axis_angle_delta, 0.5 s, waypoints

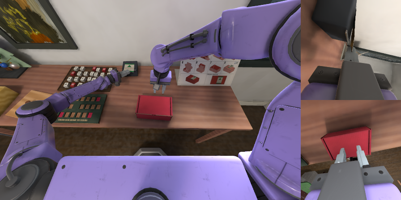R 459 -48 919, 0 0 -100, -8 -100 0, 34. L 699 171 833, 65 -75 -13, 9 -10 99, 0. Base. Head 0 58. Camera 119 0 1363, 53 0 -85, 0 -100 0

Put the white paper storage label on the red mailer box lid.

right position: 0.0 0.0 0.0
left position: -9.2 -2.2 4.3; rotation: -0.74 -0.64 -0.23 6.7; gripper: 0.0
base: 0.0 0.0 0.0
head: -0.1 -0.1
